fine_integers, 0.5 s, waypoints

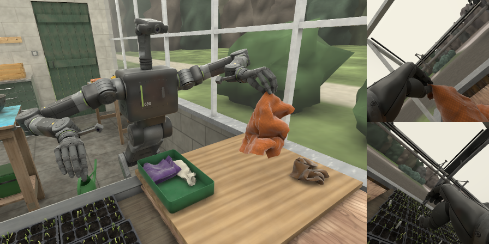R 478 -410 1030, 70 -1 -71, 71 -2 70, 50, tips 15 14 124, 21 79 125, 4 79 126, -12 80 122, -27 81 109. L 566 250 1181, 78 5 -63, -63 14 -77, 0, tips 14 -39 125, 21 -53 126, 3 -50 125, -13 -47 121, -27 -49 109. Base. Camera 1083 -428 1379, -80 47 -36, 52 85 -4
47782,-40988,102962,17866,17419,7219,5008,1491,1415,12428,2118,7918,12528,352,7928,12568,-1225,8010,12200,-2719,8131,10905,56632,25021,118098,-15606,17534,-6901,0,1385,-3949,12510,2074,-5253,12624,339,-4984,12473,-1259,-4732,12117,-2736,-4913,10911,0,0,0

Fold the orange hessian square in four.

47769,-40979,102986,17861,17409,7227,5018,1500,1390,12419,2115,7924,12525,356,7933,12564,-1220,7928,12202,-2713,8147,10903,55862,25795,119107,-16062,16793,-7258,0,1608,-5321,12045,2000,-4354,12299,375,-4779,12414,-1259,-4726,12118,-2796,-4890,10899,14,6,-6
